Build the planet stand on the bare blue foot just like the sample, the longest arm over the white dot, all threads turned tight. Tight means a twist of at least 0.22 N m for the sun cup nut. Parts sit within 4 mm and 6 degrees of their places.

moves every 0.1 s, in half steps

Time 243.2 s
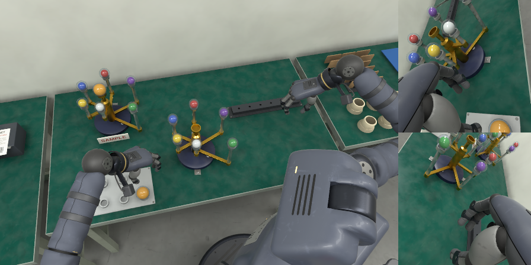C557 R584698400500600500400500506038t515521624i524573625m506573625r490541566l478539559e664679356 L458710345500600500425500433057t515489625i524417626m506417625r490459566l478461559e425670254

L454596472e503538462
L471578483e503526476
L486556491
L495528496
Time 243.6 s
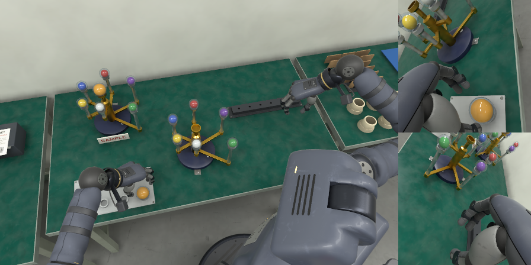C557 R584698400500600500400500506038t515521624i524573625m506573625r490541566l478539559e664679356 L451728341500600499425500433057t515489625i524417626m506417625r490459566l478461559e425677249

L499508498
hold
hold
L501524502
L501548502502502499500t500495500i500504500m500504500
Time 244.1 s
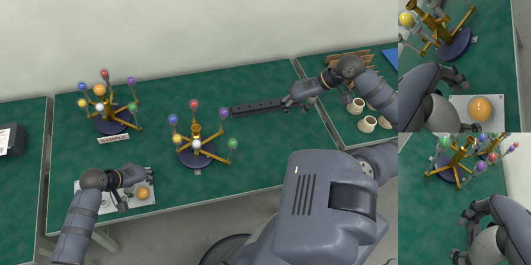C557 R584698400500600500400500506038t515521624i524573625m506573625r490541566l478539559e664679356 L451729341500600500425500433057t515489625i524417626m506417625r490459566l478461559e426678249

L500552500t500494500m500505500
L500542500i500504500m500505500
L500524500t500496500i500506500m500505500
Lt500501500m500505500
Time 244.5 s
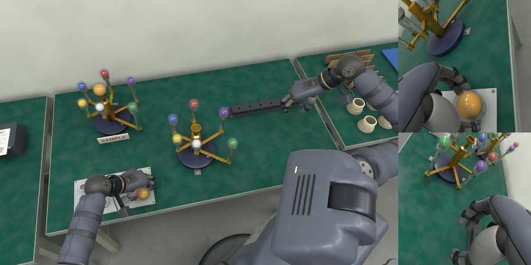C557 R584698400500600500400500506038t515521624i524573625m506573625r490541566l478539559e664679356 L451740341500600500425500434047t515485625i524422626m506423625r490459566l478461559e427682249

Li500506500m500501500
Lt501496499i500502499m500501499
Lt501490499i499503499m500502499r500500498l500500498
Lt501486498i499504499m500505499r500500497l501500497
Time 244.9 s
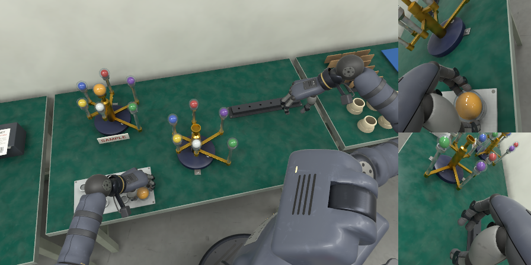C557 R584698400500600500400500506038t515521624i524573625m506573625r490541566l478539559e664679356 L451740341500600500425500434046t515485624i524424625m506424625r490459565l478461559e427682249

Li499506499
L502500499i499507499m500506499r500500497l501499497
L502494499r500500497
L501468502l500500498
